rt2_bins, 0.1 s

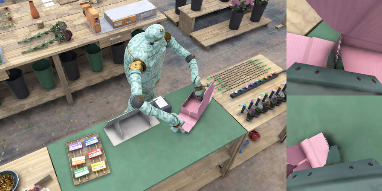R 541 -345 24, 26 35 -90, -21 -89 -41, 0. L 587 43 19, 54 -11 -83, -6 -99 9, 2. Base. Camera 857 -1459 1632, -35 59 -73, 87 50 -1

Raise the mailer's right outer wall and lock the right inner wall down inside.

0 128 139 127 129 125 132 255 128 128 128 128 128 128 255 128 128 128
